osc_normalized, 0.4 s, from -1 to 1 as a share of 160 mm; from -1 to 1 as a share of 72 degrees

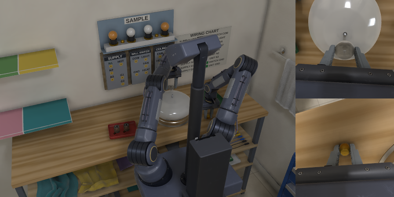R 402 -345 873, 0 0 -100, 15 99 0, 25. L 541 -147 1061, -1 1 -100, 9 100 1, 47. Base. Camera -819 460 2042, 77 -26 -58, -34 -94 -3

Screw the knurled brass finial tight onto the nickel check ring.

[0.000, 0.000, 0.000, 0.000, 0.000, 0.000, 0.99, -0.030, 0.000, -0.015, 0.000, 0.000, 0.000, 0.26, 0.000, 0.000, 0.000]
